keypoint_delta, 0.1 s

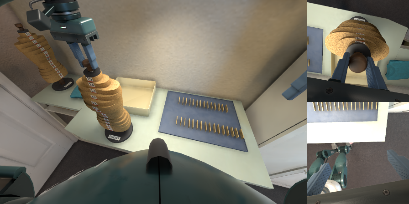R 368 174 179, 0 100 0, 100 0 -4, 110. L -210 187 335, 0 100 -1, -96 0 28, 31. Base. Head 2 48. Camera 633, 0 74 67, 100 0 0

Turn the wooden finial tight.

R500500500 L501500499487500479509501525 B500500500 E501500
